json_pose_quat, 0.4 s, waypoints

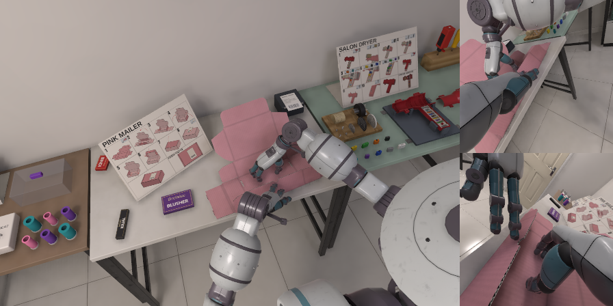R 740 13 884, 8 1 -100, -2 100 1, 61, tips 22 17 154, 30 98 155, 6 100 154. L 532 91 904, -7 5 -100, -77 63 9, 38, tips 73 -128 92, 38 -177 120, 4 -195 119. Base. Camera -27 309 2029, 63 -12 -77, -31 -94 -11
{"right": {"position": [0.740, 0.013, 0.884], "rotation": [0.039, -0.009, 0.999, 0.004], "gripper": 0.061, "thumb": [0.022, 0.017, 0.154], "index": [0.030, 0.098, 0.155], "middle": [0.006, 0.100, 0.154]}, "left": {"position": [0.532, 0.091, 0.904], "rotation": [0.022, 0.430, -0.902, -0.039], "gripper": 0.038, "thumb": [0.073, -0.128, 0.092], "index": [0.038, -0.177, 0.120], "middle": [0.004, -0.195, 0.119]}, "base": [0.000, 0.000, 0.000]}

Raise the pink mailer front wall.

{"right": {"position": [0.739, 0.012, 0.870], "rotation": [0.038, -0.014, 0.999, -0.007], "gripper": 0.067, "thumb": [0.022, 0.016, 0.153], "index": [0.033, 0.108, 0.156]}, "left": {"position": [0.476, 0.105, 0.914], "rotation": [0.026, 0.432, -0.901, -0.046], "gripper": 0.037, "thumb": [0.072, -0.127, 0.092], "index": [0.038, -0.178, 0.119], "middle": [0.005, -0.191, 0.123]}}
